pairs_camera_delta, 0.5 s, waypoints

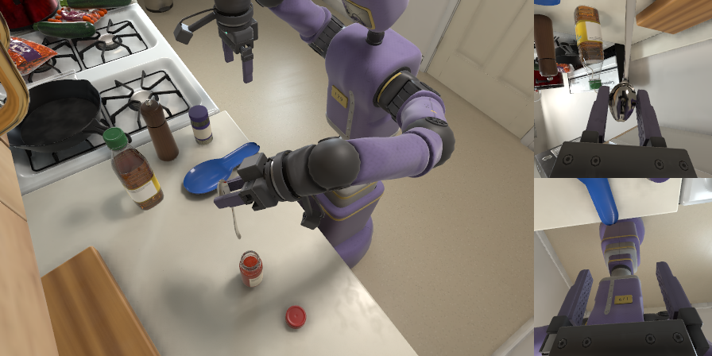R -59 -229 669, 0 57 82, -53 -70 48, 68. L -61 23 506, -81 23 54, -29 64 -71, 28. Camera 661, 0 -57 -82

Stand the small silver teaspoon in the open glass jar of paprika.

R: position x=+0 y=+0 z=+0 rotation rx=-0.1 ry=+0.0 rz=+0.0 | L: position x=+33 y=+49 z=-32 rotation rx=+12.5 ry=-14.2 rz=-7.6 grip=-27
